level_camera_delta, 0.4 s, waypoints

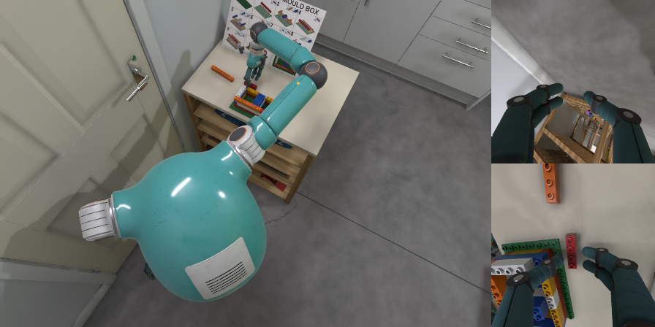R 48 1023 866, -9 99 -12, 57 14 81, 27, tips 0 -23 145, 12 22 147, -12 22 147. L -427 1594 76, 5 66 -75, 79 43 44, 30, tips 0 24 146, 12 -23 147, -12 -23 147. Base. Camera 1828, 2 91 40, 100 -2 0

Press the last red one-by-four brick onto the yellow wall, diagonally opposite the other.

R488500504499498476499t500500500i500500500m500501500 L500500500500500500499t500500499i500500500m500500500 B500500500
